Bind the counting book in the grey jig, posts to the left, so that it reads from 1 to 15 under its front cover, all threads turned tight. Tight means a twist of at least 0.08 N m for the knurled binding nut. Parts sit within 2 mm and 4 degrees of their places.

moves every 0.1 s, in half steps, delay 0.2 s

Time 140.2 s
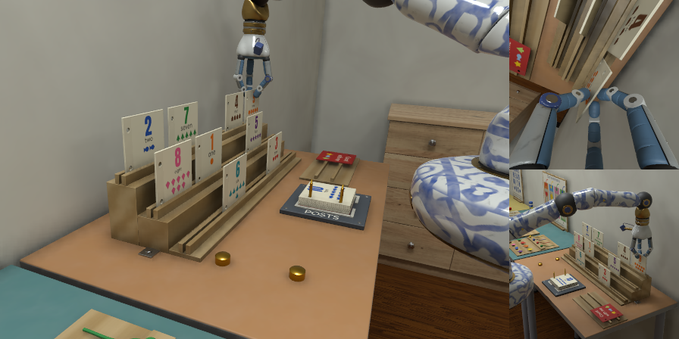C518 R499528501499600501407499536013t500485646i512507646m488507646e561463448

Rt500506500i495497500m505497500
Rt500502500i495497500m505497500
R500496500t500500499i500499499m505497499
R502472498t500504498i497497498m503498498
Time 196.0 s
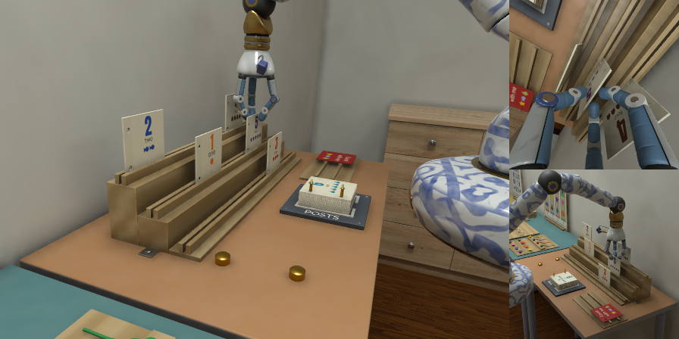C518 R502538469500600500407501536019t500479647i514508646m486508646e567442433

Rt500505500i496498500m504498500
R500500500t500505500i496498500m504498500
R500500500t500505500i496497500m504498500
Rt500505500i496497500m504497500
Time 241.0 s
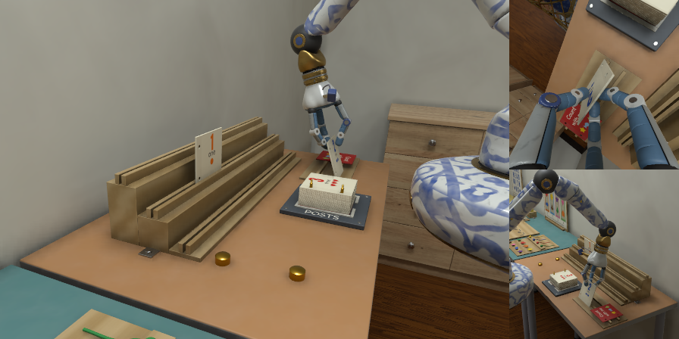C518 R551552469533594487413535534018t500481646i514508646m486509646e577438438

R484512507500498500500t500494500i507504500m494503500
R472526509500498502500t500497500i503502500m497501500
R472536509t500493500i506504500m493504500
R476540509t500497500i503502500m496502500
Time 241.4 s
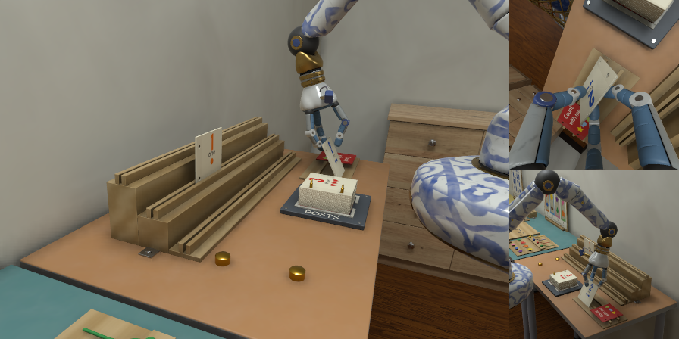C518 R549554470533594488413535534030t500476646i520512646m481511646e576439439

R482544507t500492500i507504500m492504500
R486542505t500497500i503501500m497502500
R484520505t500493500i507503500m494504500
R484498507502500504500t500497500i503502500m497502500
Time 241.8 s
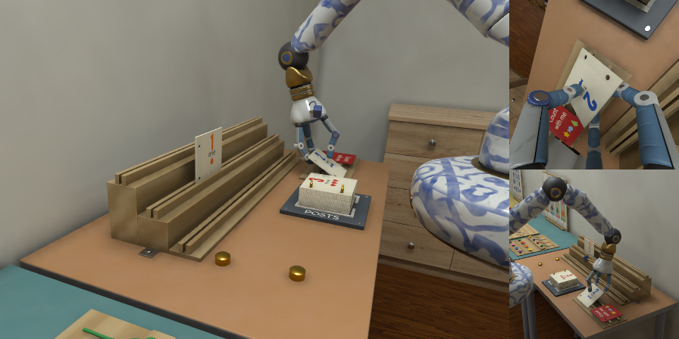C518 R544563472532594488412535534043t500470646i525515646m474515646e571446442

R504490498507500518500t500493500i507504500m493504500
R530492489511500534500t500489500i510506500m490505500
R543496484516500543500t500485500i514508500m486508500
R543500486516500541500t500483500i516509500m485509500
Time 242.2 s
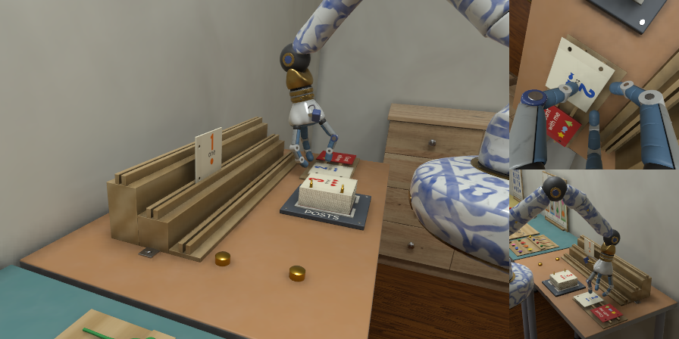C518 R543563472524597491410525535057t500463646i531518646m468519647e571446442

R528500491509500526500t500483500i516509500m484509500
R510500496t500482500i516509500m484509500
Rt500482500i516509500m484509500
R500500500500500500500t500487500
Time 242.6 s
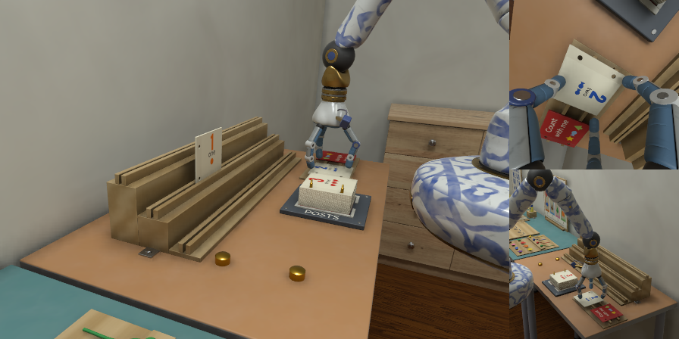C518 R550563470500600500407500536105t500439647i552530647m448530647e585434438

hold
Rt500498500
Rt500501500
Rt500501500
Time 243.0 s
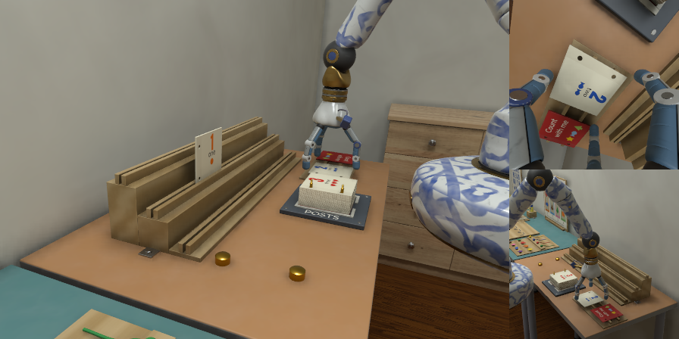C518 R550563470500600500407500536129t500426647i563536647m437536647e585434438

hold
hold
R506520500500498500500
R510536498t500503500i498499500m502499500
R506528500500498500500t500509500i493496500m506496500
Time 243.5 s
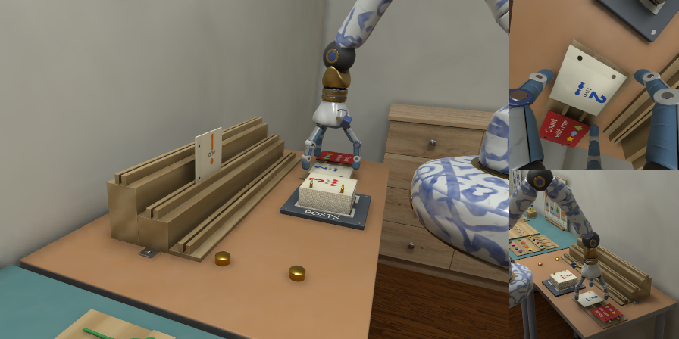C518 R550564470500600500407500536129t500427647i563536647m437536647e585434438

R502512500t500512500i490494500m510494500
R500502500i490494500m509494500
Rt500504500i501500500m499501500
Rt500497501i496498501m504498501
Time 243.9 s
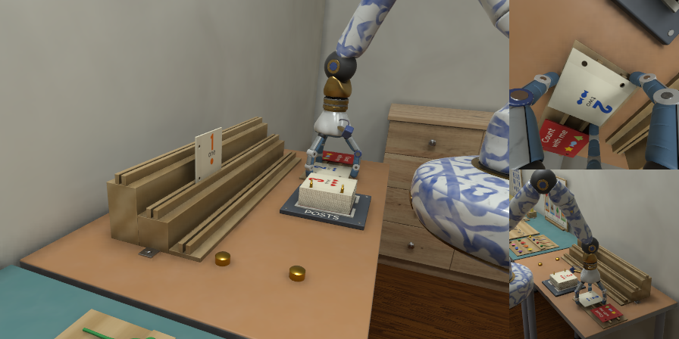C518 R551569469500600500406500535113t500436647i556532647m443532647e584437441

Rt500500501i490495501m510495501
Rt500501501
Rm509496501
R498494496
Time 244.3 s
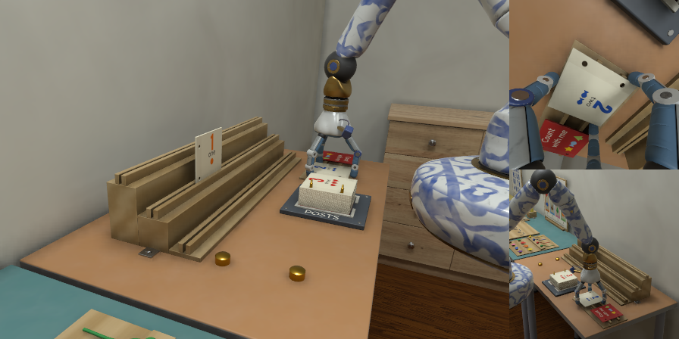C518 R551569469500600500406500535112t500435647i556531647m444531647e584437441

R493462474
R486430449
R483432415m509498501e519450433
R477454389e511460429
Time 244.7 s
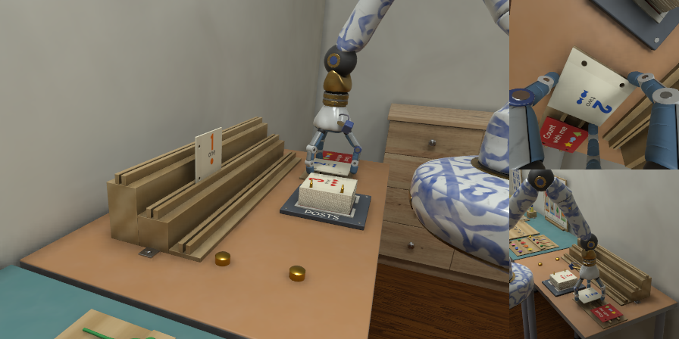C518 R550563466500600500406500535112t500435648i556530647m444530647e585434438

R477472375500502498500e499470430
R479484373e493478436
R482492393498502498500e492486450
R487494416
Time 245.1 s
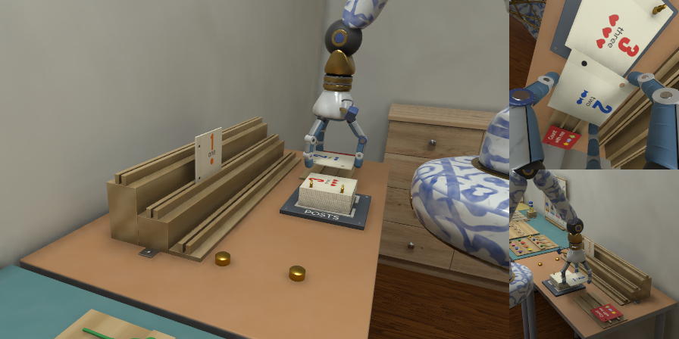C518 R545554442500600501407500536112t500435648i556530647m444530647e587425422

R492496448
R495498476
hold
hold
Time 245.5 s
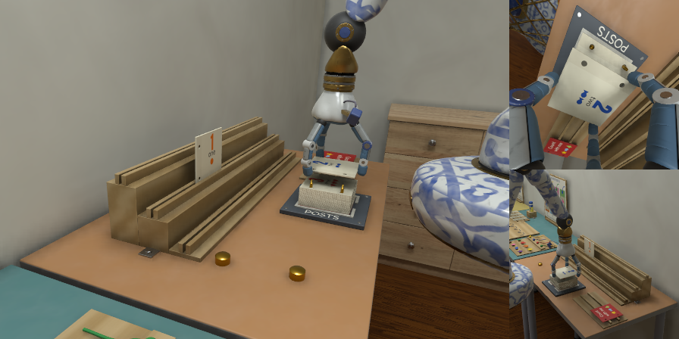C518 R542553427501600501407501536112t500435648i556530647m444530647e586422413

R500500500498500500500i491498501
hold
hold
hold
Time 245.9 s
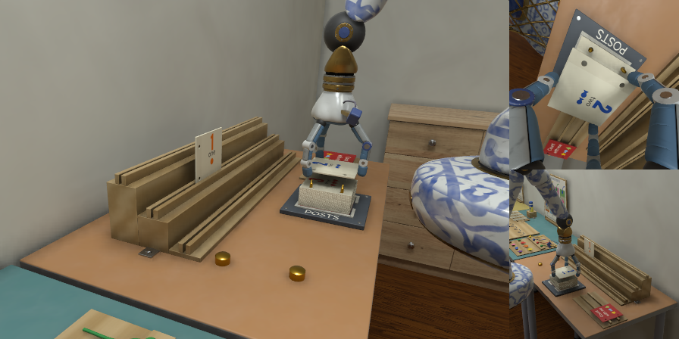C518 R542553426501600500407501536112t500435648i556530647m444530647e586423414

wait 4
R498506490
R493512480500498500500
R493516480
R498516488
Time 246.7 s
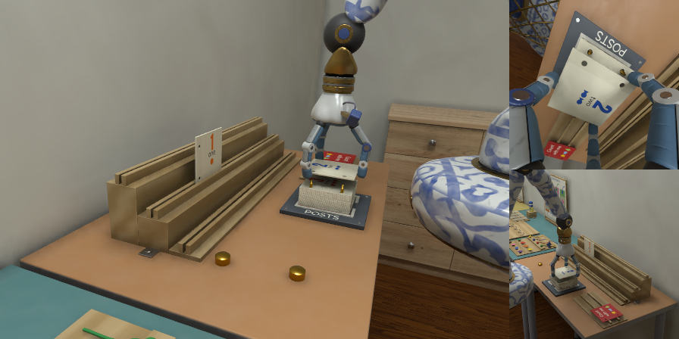C518 R541554424501600500407501536112t500435648i556530647m444530647e584423414

R500518494
R498516498
R498510500
R500506500m510498501
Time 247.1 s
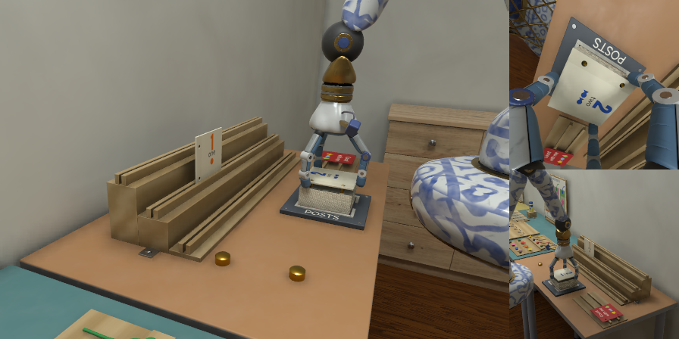C518 R541558423501600500406501535112t500435648i556530647m444530647e581425414

hold
Ri490498501
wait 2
R500500502
R500502502i493498501m507499501
R500504500t500501500i498499500m502500500
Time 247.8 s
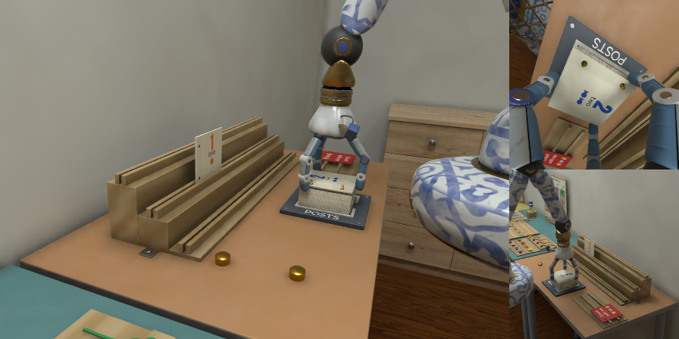C518 R541559423501600500406501535112t500436648i556531647m444531647e580425415

Rt500499500i501500500m499500500
R500502500t500498500i501501500m499500500
Rt500497500i501501500m499501500
Rt500497500i502502500m498501500
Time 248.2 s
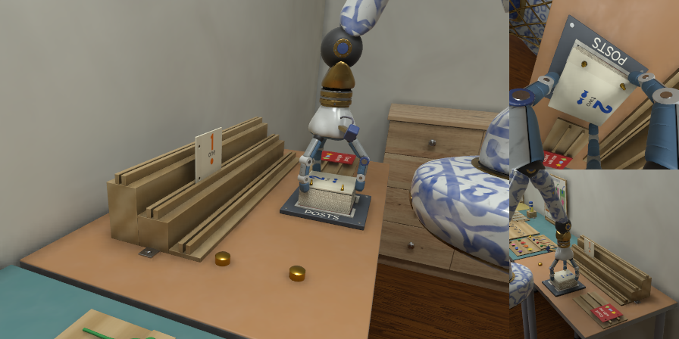C518 R541560423501600500406501535114t500435648i557531647m443531647e579426415

Rt500497500i503502500m497502500
Ri503502500
R498492500i502502500m499502500
R488464498t500499499
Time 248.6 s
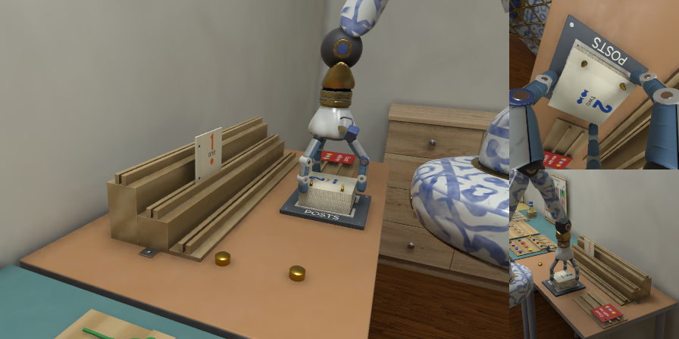C518 R541560423501600500406501535121t500431648i560533647m440533647e579426415

R470436495t500505499i497500500m503500500
R442426490t500511499i492496499m507497499
R417428487t500511500i490495500m509495500
R405434486t500508500i490494500m510494500
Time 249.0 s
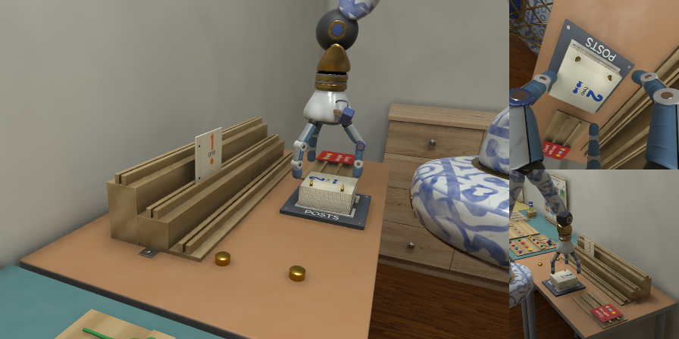C518 R534548422501600500407501536114t500436647i557533647m443533647e584423411

R401442484t500505500i489494500m510494500
R395454482t500504500i490494500m510494500
R389464480t500505500i490494500m510494500
R387470481500502502500t500506500i489494500m510494500
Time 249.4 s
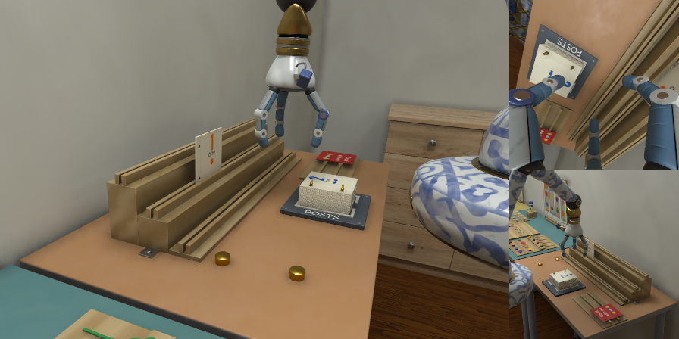C518 R515537419501600500406501535092t500444647i546526647m454527647e580424411

R391476482500502504500t500508500i489494500m510494500
R403484486t500509500i489494500m511494500
R419492489t500512500i489494500m511494500
R444506496t500512500i489494500m511494500
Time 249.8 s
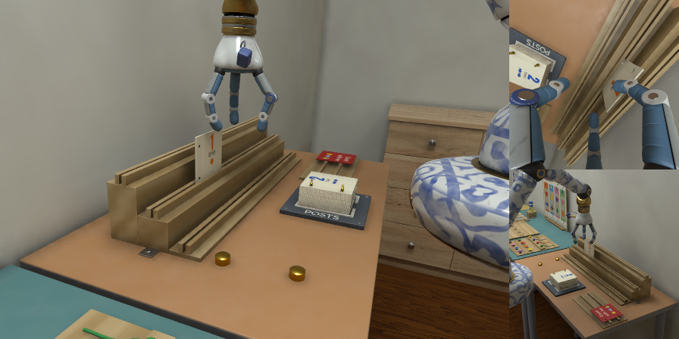C518 R491531416501600500407501536067t500453647i533519647m466520647e567432411

R468514503t500512500i490494500m511494500
R488510502t500513500i495497500m505497500
R498504500t500513500i496498500m505497500
Rt500502499i496498499m505497499
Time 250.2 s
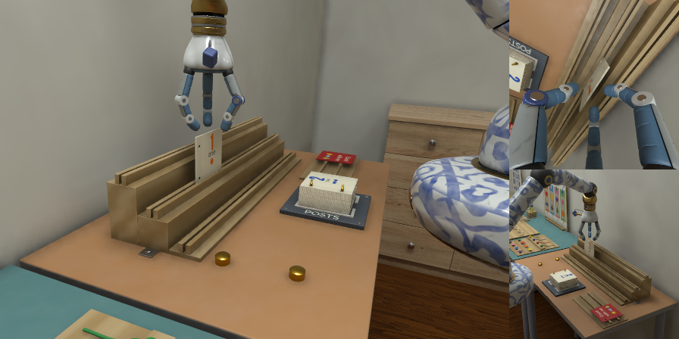C518 R481532415501600500407501536036t500470647i520512647m479512647e557441411

Rt500504498i491495497m509495497
R500504500t500505500i497498500m503498500
R502524500t500503501i498499501m501499501
R502540498t500503501i498499501m502499501
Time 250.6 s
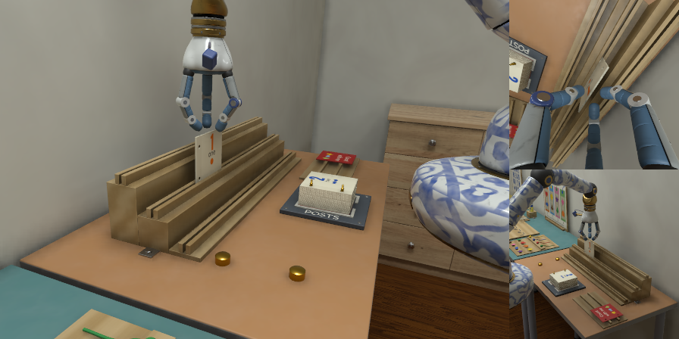C518 R481533415500600500407500536022t500476646i515509645m485508645e557441411

R502528498t500505500i496498500m504498500
R502510500i496497500m505497500
Rt500505500i496498500m504497500
R500502500t500505500i496498500m504497500
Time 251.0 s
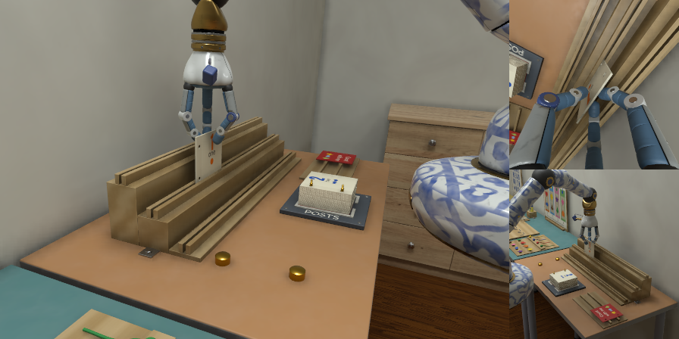C518 R481539415500600500407500536015t500482647i512507646m488507647e556442412

Rt500505500i496497500m505497500
R500500500t500505500i496497500m505498500
Rt500501500i495497500m501500500
Rt500503499i497498498m503498498
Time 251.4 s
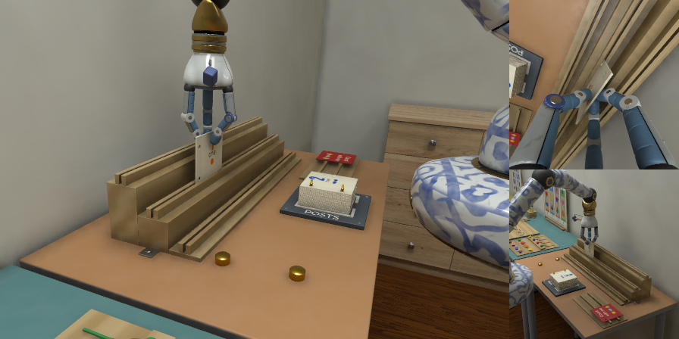C518 R481539415500600500407500536004t500488647i508505647m493504647e555442412

R500494500t500506497i493496495m508495495
R502470500t500510495i489493492m513492492
R506444500t500510494i488493492m513492491
R520422501500500498500t500510495m513492492
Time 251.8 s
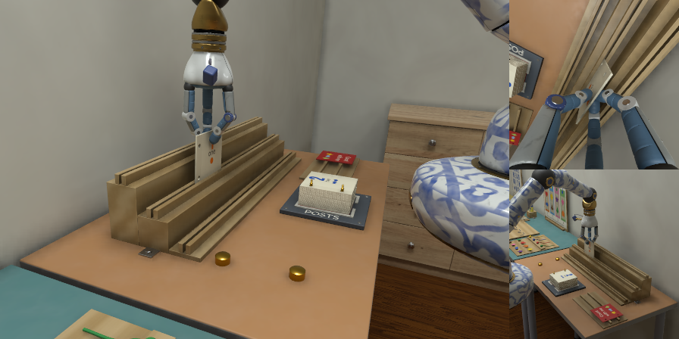C518 R481536415500600500407500536001t500489647i506504646m494504647e556441411

R536418509498500494500
R563448533498500492500
R586482559498500492500
R597500568498500492500
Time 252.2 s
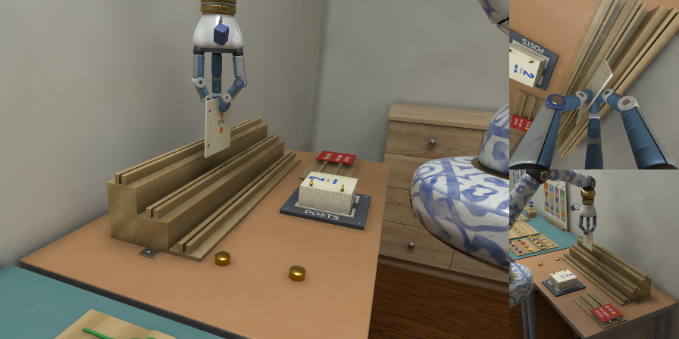C518 R487522416502600499407502536000t500489646i506504646m494503646e562436411

R599508570498500490500
R597514570496500488500
R597522566496500488500e541484524
R599532562495500486500
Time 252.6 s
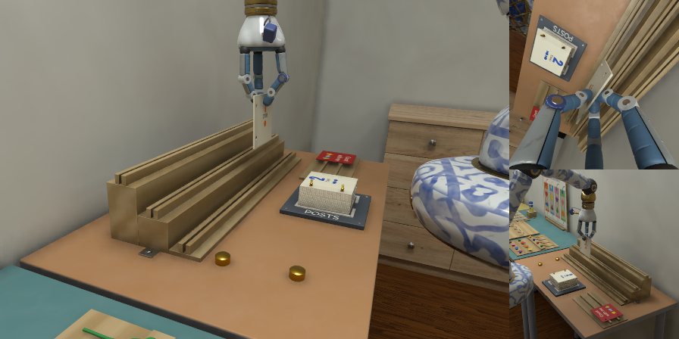C518 R508522431508600497407508536000t500489646i506504646m494503646e575428414

R597538562495500484500
R587542569495500482500
R579546577495500482500
R571546583495500484500
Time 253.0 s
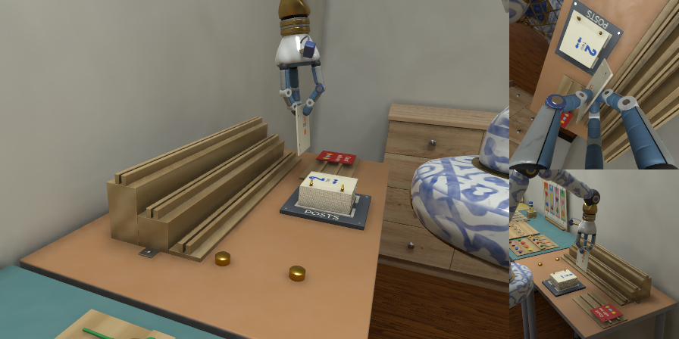C518 R529529444517598493408518535000t500489646i506504646m494503646e582425419

R566544587495500486500
R557542584498500488500
R549538568498500488500
R532532541
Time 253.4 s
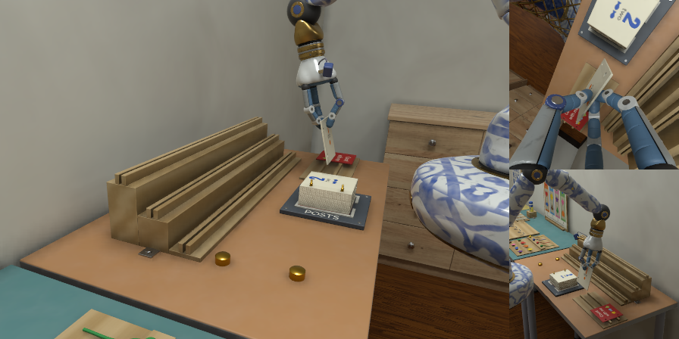C518 R546540464529595488411531534000t500489646i506504646m494503646e581432431

R513524518
R504512504
hold
hold
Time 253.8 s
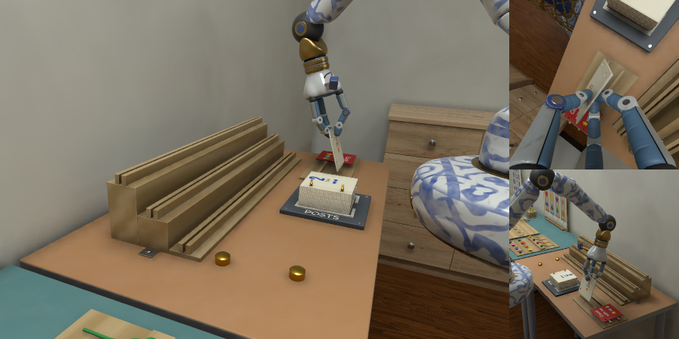C518 R551545469532594488412534534000t500489646i506504646m494503646e580435436

R500500500
R498510500500500498500
R498522500
R498528500500498498500
R500524498t500507496i491495494m509494494
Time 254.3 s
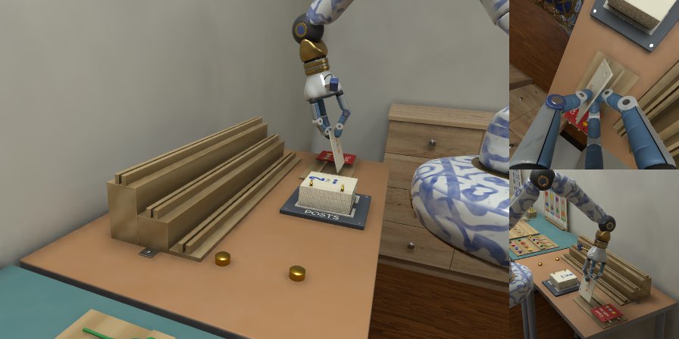C518 R551546469532594488412534534000t500489646i506504646m494503646e579435436

R500514498t500503499i497498498m503498498
Rt500499500i501500500m499500500
R500500500t500499500i501501500m499501500
Rt500498500i502501500m499501500
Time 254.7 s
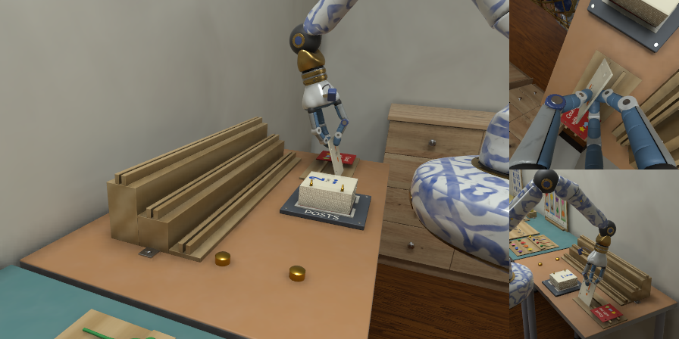C518 R551551469533594488412535533001t500489647i506504646m494504647e577438438

Rt500498500i502501500m498501500
Rt500495500i506503500m494503500
Rt500493500i508505500m490505500
Rt500495500i507504500
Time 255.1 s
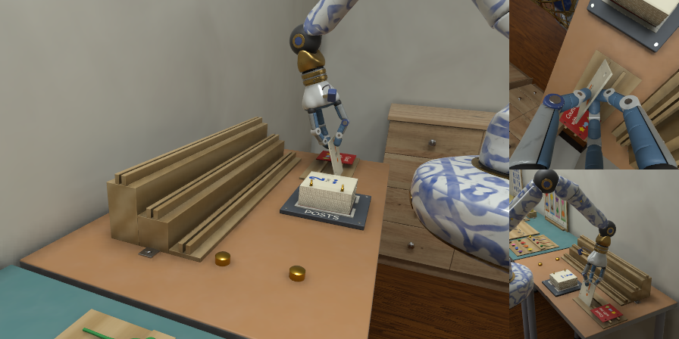C518 R551552469533594488412535533006t500486647i508505646m492505647e577438438

Rt500498500i505503500
hold
hold
R498502502t500498500i502501501m498501500
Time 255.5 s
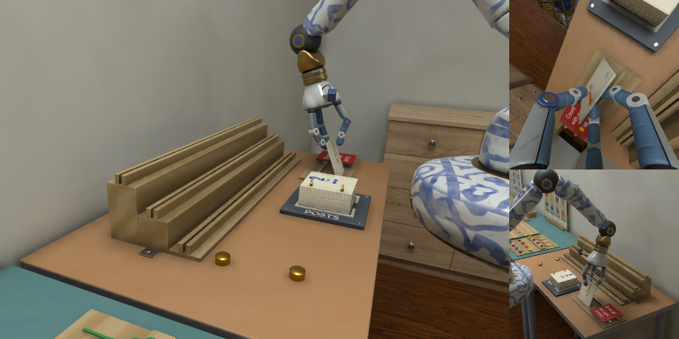C518 R551552469533594488412535533023t500480647i516510646m483510647e577438438

R486514507t500494500i505503501m495503500
R472526511500502502500t500498500i502501500m498501500
R470536511t500494500i506503500m495503500
R478542509t500499500i502501500m498501500
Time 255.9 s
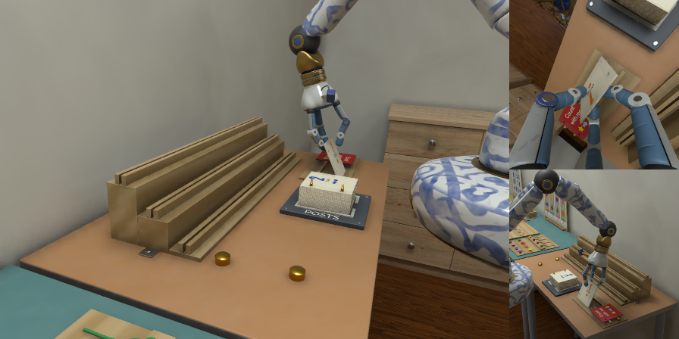C518 R550553470533594488412535533028t500477647i519511647m481511647e576439438

R484546507500500502500t500494500i506503500m494504500
R486542505t500499500i502501500m498501500
R482520505t500494500i506503500m494503500
R484496505502500504500t500498500i502501500m499501500
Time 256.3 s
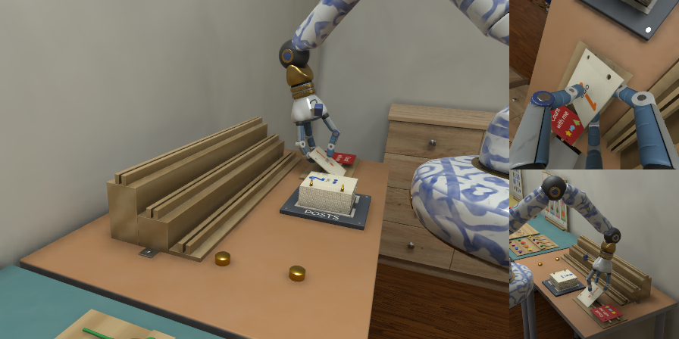C518 R545562472532594488412535534037t500473647i523513647m477513647e571446442

R506488498507500518500t500493500i506503500m495503500
R530492491511500534500t500490500i509505500m491505500
R541496484516500541500t500485500i513508500m487508500
R541502484516500541500t500483500i515509500m485509500
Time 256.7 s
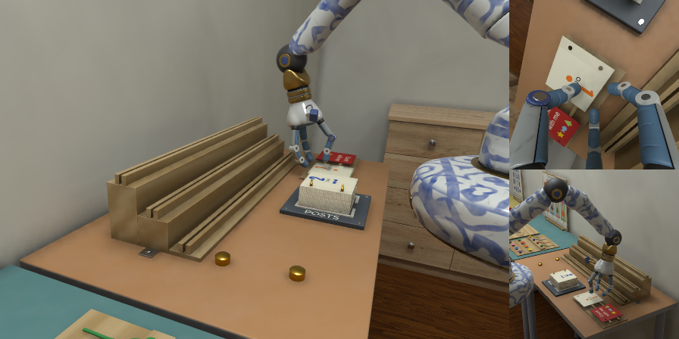C518 R543563473527596490411529535047t500468647i528516647m473516647e571446442

R528502491509500526500t500483500i516509500m484509500
R512498498502500510500t500483499i516509499m484509499
Rt500483499i516509499m484509499
Rt500484499i514508499m485508499
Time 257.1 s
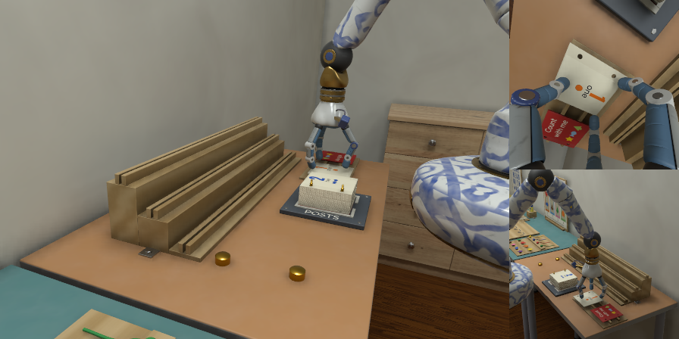C518 R550564470501600500407501536086t500448647i544525647m456526647e585434439

Rt500489500
Rm495503500
Rt500499500i502501500
hold
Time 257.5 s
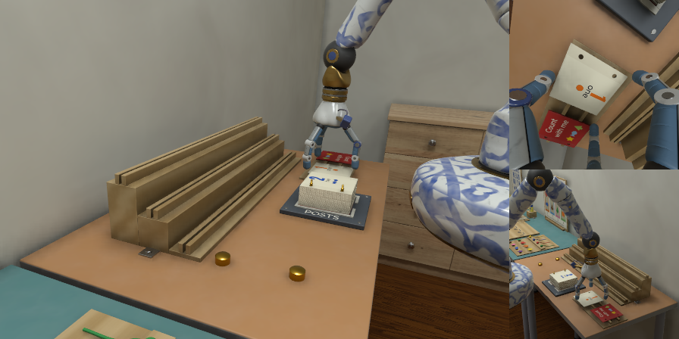C518 R550563470500600500407500536128t500427646i562536646m437536646e586434439

hold
hold
R504520498
R508538496t500504500i497498500m502499500
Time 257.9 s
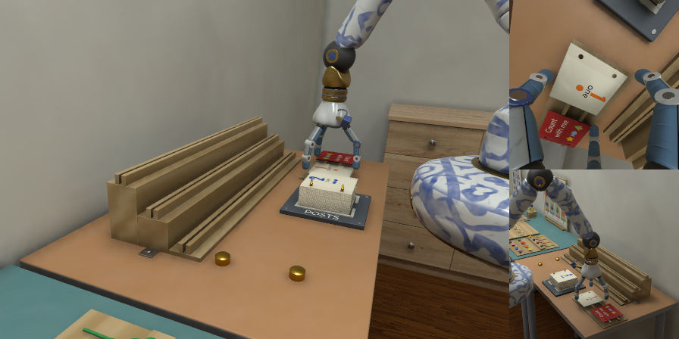C518 R550563470500600500407500536130t500427646i563536646m436537647e586434439

R506530496t500510500i492496500m507496500
Rt500512500i489494500m510494500
Rt500509500i489494500m510494500
R500500500t500503500i499500500m501500500
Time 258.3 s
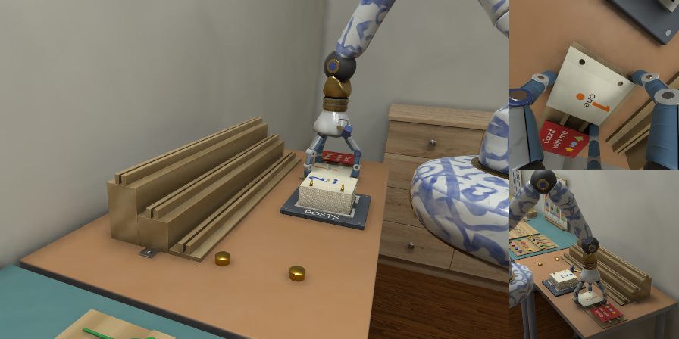C518 R551569469500600500407500536118t500434647i558534646m441534647e584437441

Rt500496501i495497501m505498501
Rt500500501i490494501m510495501
Rt500502501
hold
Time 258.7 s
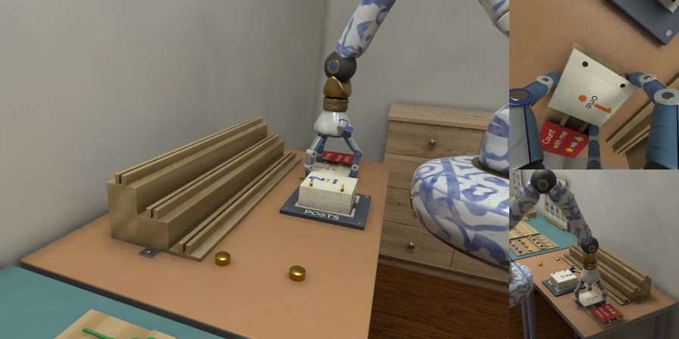C518 R551569469500600500407500536113t500435647i556531646m443532647e583437441

R498494496i490497501
R493462476
R486430449
R483432415m510497501
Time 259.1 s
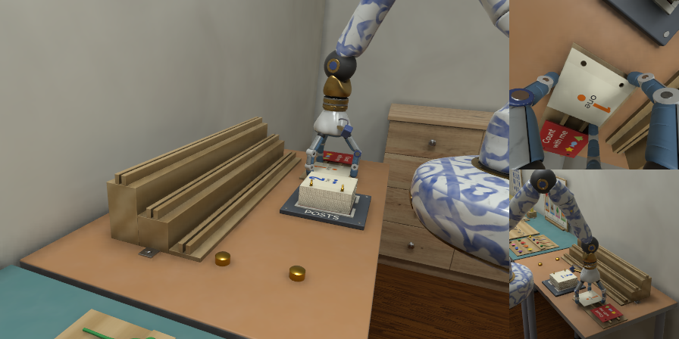C518 R551568468500600500407500536112t500435647i555530646m444531646e584436441

R478452391500500498500
R477472377
R479486373
R482492391
